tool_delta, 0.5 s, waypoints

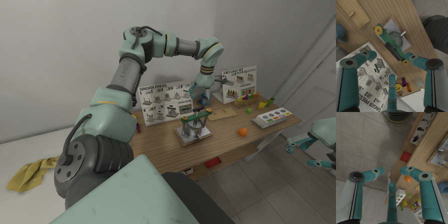R 433 345 172, 4 100 5, -20 -4 98, 42, tips 0 -29 147, 25 14 147, -24 15 146. L 180 369 504, 3 100 4, 23 3 -97, 71, tips 0 41 147, 41 -23 146, -36 -20 147. Base. Head 48 43. Camera 694, 0 69 73, 100 0 0

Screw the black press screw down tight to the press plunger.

R500500500500500500501t500500500i500500500m499500500 L435540432524526500496t500500500i495502500m501500500 B500500500
